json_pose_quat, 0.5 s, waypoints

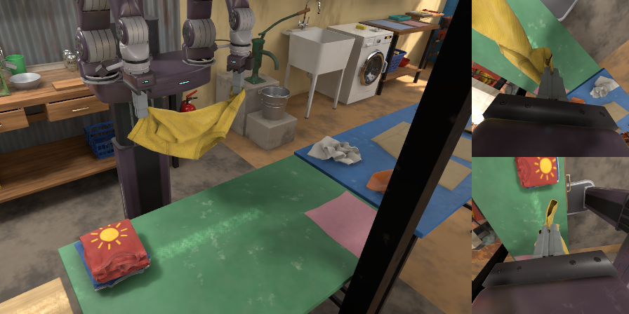R 342 -175 1277, 0 1 -100, -100 -1 0, 5. L 342 168 1278, 1 0 -100, -50 87 0, 3. Base. Camera 1185 -501 1709, -65 53 -55, 60 80 6
{"right": {"position": [0.342, -0.175, 1.277], "rotation": [0.001, -0.712, 0.703, 0.004], "gripper": 0.005}, "left": {"position": [0.342, 0.168, 1.278], "rotation": [0.006, -0.260, 0.966, 0.000], "gripper": 0.003}, "base": [0.000, 0.000, 0.000]}

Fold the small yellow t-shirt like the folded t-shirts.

{"right": {"position": [0.344, -0.184, 1.267], "rotation": [-0.001, -0.718, 0.697, 0.001], "gripper": 0.002}, "left": {"position": [0.344, 0.168, 1.269], "rotation": [0.006, -0.261, 0.965, 0.000], "gripper": 0.000}}
